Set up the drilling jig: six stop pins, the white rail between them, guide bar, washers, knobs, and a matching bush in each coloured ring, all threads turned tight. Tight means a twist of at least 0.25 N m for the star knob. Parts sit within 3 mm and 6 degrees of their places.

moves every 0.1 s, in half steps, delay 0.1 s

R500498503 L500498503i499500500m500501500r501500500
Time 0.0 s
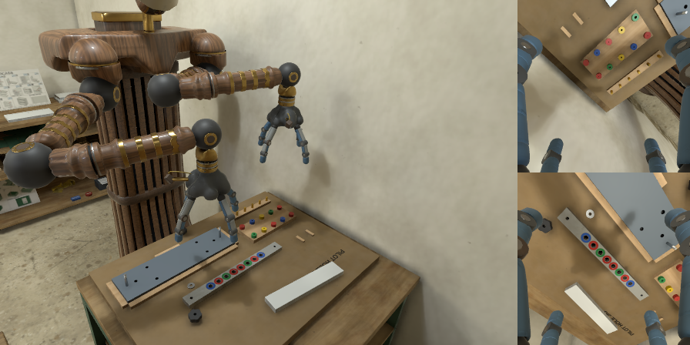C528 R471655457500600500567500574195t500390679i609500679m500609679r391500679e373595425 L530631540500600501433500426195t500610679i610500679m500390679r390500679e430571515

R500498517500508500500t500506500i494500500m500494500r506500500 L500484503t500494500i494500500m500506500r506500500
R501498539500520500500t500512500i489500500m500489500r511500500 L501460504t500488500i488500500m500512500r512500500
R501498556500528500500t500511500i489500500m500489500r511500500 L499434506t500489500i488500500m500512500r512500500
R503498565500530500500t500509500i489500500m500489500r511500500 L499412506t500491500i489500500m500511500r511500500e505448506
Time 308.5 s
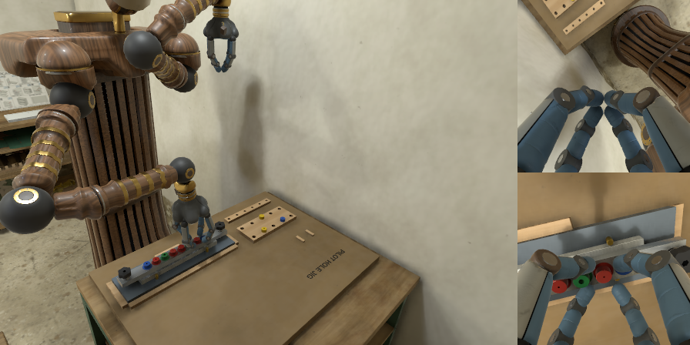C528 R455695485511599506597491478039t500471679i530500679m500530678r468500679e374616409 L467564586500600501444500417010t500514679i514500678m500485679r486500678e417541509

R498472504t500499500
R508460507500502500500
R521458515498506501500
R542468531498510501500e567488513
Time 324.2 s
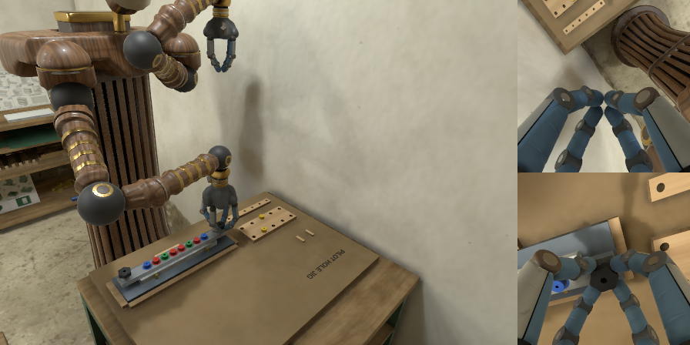C528 R474694504500600500595500468032t500472678i528498678m505524678r477505677e409620423 L467564586500600501444500417010t500514679i514500678m500485679r486500678e417541509

R501496504500506500500
R501496504500536500500m492456465r543491467
R501496504500560500500e493526508
R500496503499544498500i453508465m490457466r544487467
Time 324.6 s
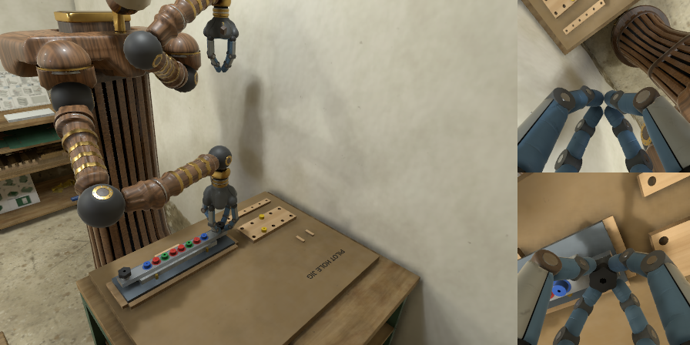C528 R474694504499600500585501447030t500473677i525493678m507523677r477509677e408623424 L467564586500600501444500417010t500514679i514500678m500485679r486500678e417541509

R500496503499518498500i454513466m488458467r544482467
hold
Rt501533479i455516466m485458467r544479466
R501496504500506500500t501533479i455517466m484458467r544478466
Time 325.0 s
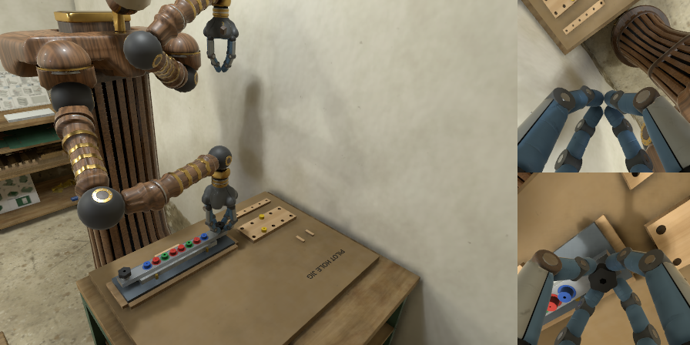C528 R474694504499600500581500441029t500473677i525492678m508523677r477509677e408624424 L467564586500600501444500417010t500514679i514500678m500485679r486500678e417541509

R501496504500530500500t501533479i455518466r544477466
R501496504499552498500t501533479i455519466m483458467r544476465
R501496504499540498500t501532479i455521466m482459467r544474465
Rt501532479i457524466m480459467r544471463
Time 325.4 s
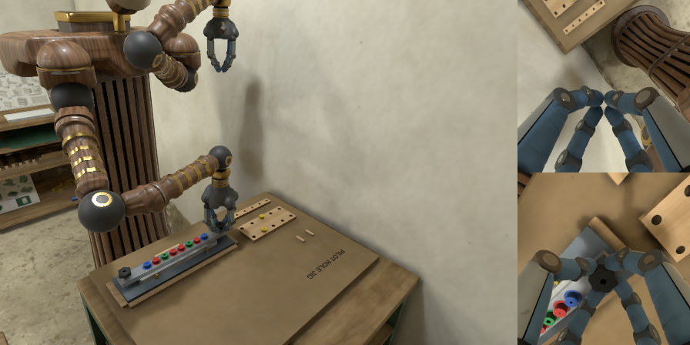C528 R474694504499600500567501426028t500474677i524491677m510522677r478511677e407627426 L467564586500600501444500417010t500514679i514500678m500485679r486500678e417541509

Rt502531479i457525466m478458466r544470463
Rt502531479i457527466m477458466r543469464
R502494503499510498500t502531479i457528466m476458466
R502494503499526498500t502532479i457529466m475458466e500506503
R502494503500538497500t502532479m474458465
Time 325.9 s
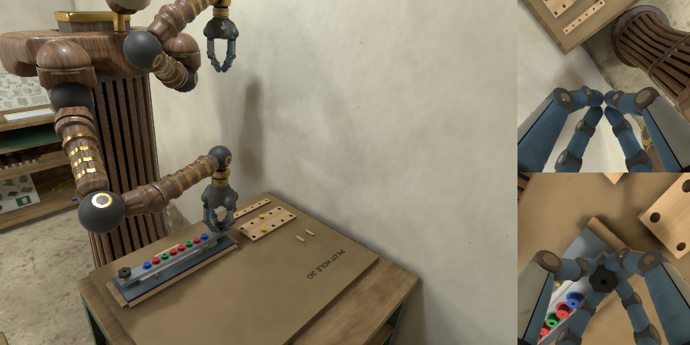C528 R474694504499600500563500423028t500474677i524491677m511522677r478511676e407628426 L467564586500600501444500417010t500514679i514500678m500485679r486500678e417541509

R501494502502530499500t502531479r544468463
Rt503531479i459530467m470457464r543467463
R504494502t503531479m468457464
Rt503531479i459531467m467457463r541466464
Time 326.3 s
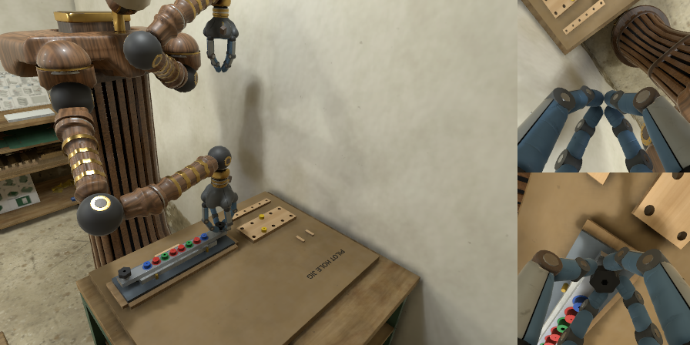C528 R473694504499600501553501415028t500475677i523489677m514522676r481514675e406630426 L467564586500600501444500417010t500514679i514500678m500485679r486500678e417541509

Rt502524486i461520473m478460469r539477470
R504494502499506498500t501509496i487509494m495487494r515494493
R504494502499500498500t500499500i501500500m500501500r499500500
R504494502499488498500
R504494502499478498500t500499499i502501500m499502500r499499499
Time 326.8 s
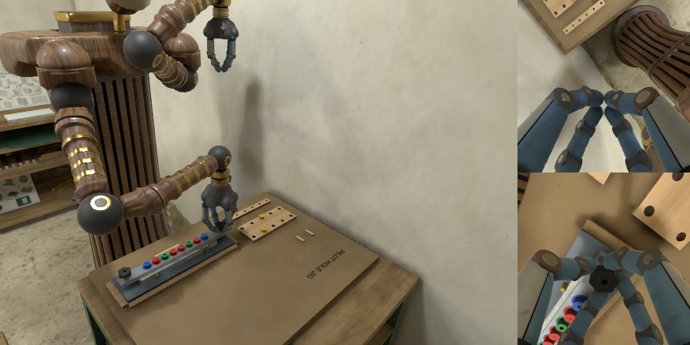C528 R474694504499600501556501417031t500472678i524488677m514523677r478516677e406630426 L467564586500600501444500417010t500514679i514500678m500485679r486500678e417541509

R501480502499482498500t500499499i502501500m500502500r500499499e507478492
R501464502t500496499i507503500m498508500r495497499e511474495
R500452503t500488500i513506501m493514501r484495500e512476496
R498442504i512508501m490513502r484489502e515472497
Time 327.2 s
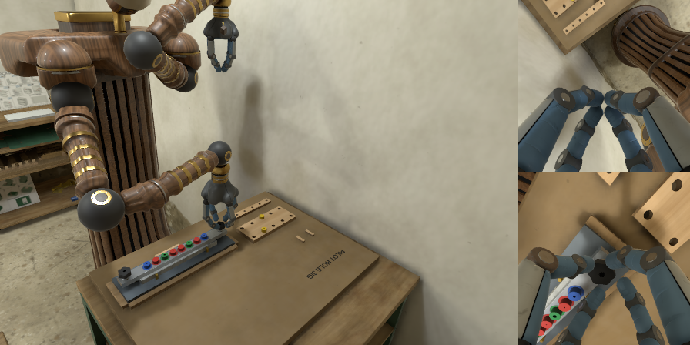C528 R474689504500600500564500423040t500468677i529490677m512528676r475513676e407625425 L467564586500600501444500417010t500514679i514500678m500485679r486500678e417541509

R498422504t500494501i508507501m491509502r489490502
R498404504t500500501i504505501m494504501r496492502
R493396508e524450495
R485404513500500503500m498501501r499498501e524446495
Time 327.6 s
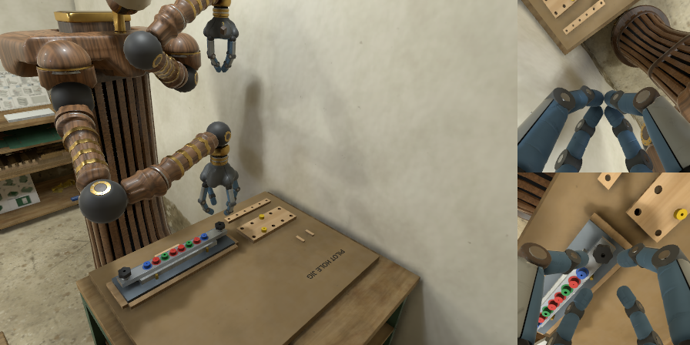C528 R474667504501600500564499423059t500460679i539499679m501539678r461501679e412615423 L467565586500600501444500417010t500514679i514500678m500485679r486500678e417541509

R471440521m499501500e515450494
R463476527e507452490
R474494519e502472493
R490498507e500490497
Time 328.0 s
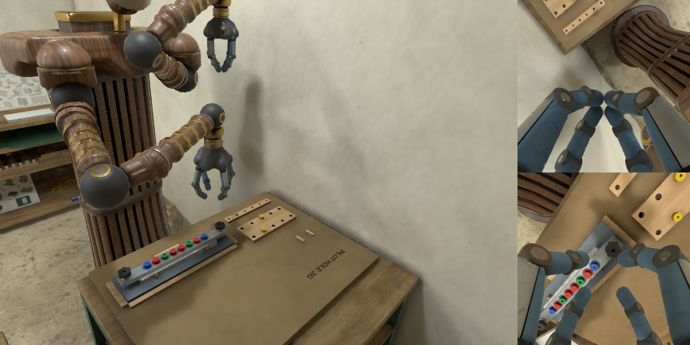C528 R468659508500600500564500423059t500460679i539499679m501540679r460500679e414606422 L467565586500600501444500417010t500514679i514500678m500485679r486500678e417541509

Re499498498
hold
hold
hold
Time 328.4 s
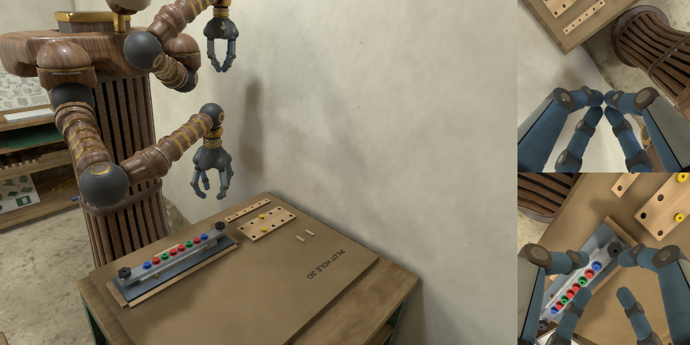C528 R467659508500600500564500423060t500460679i539499679m501540679r460500679e414605421 L467564586500600501444500417010t500514679i514500678m500485679r486500678e417541509

hold
hold
R500498503
hold
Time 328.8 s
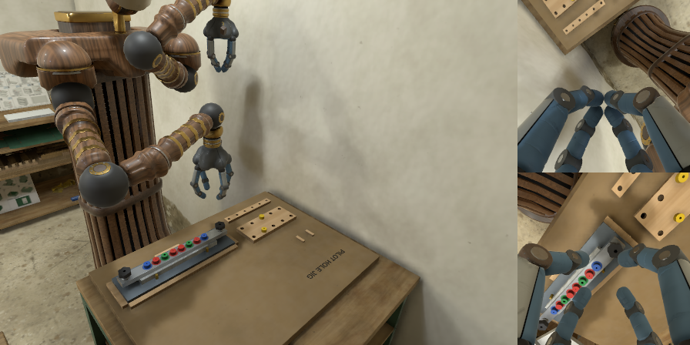C528 R467659508500600500564500423060t500460679i539499679m501540679r460500679e414605421 L467564586500600501444500417010t500514679i514500678m500485679r486500678e417541509

hold
hold
hold
hold
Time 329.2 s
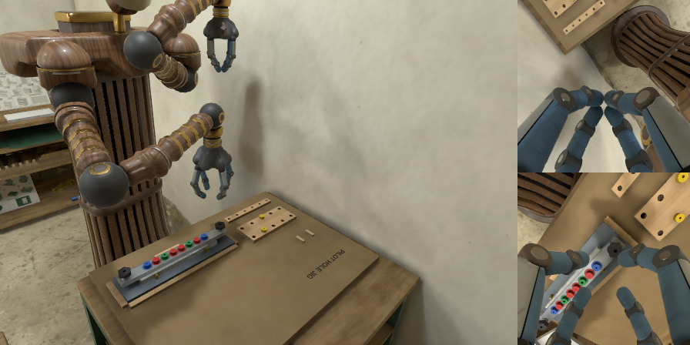C528 R467659508500600500564500423060t500460679i539499679m501540679r460500679e414605421 L467564586500600501444500417010t500514679i514500678m500485679r486500678e417541509

done
